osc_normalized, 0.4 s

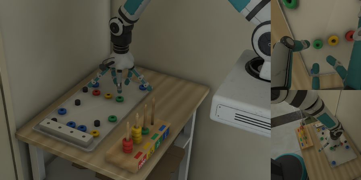R 603 -88 80, -1 1 -100, 40 -92 -1, 53, tips 0 -35 146, 113 -37 129, 20 28 146, -21 28 147, -113 -37 129. Base. Camera -53 1099 915, 38 -76 -53, -89 -46 3

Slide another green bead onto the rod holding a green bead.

[0.018, -0.021, -0.137, -0.003, -0.003, -0.110, 0.32, 0.000, 0.000, 0.000, 0.000, 0.000, 0.000, 0.000, 0.000, 0.000, 0.000, 0.000, 0.000, 0.000, 0.000, 0.000, 0.000, 0.000, 0.000]
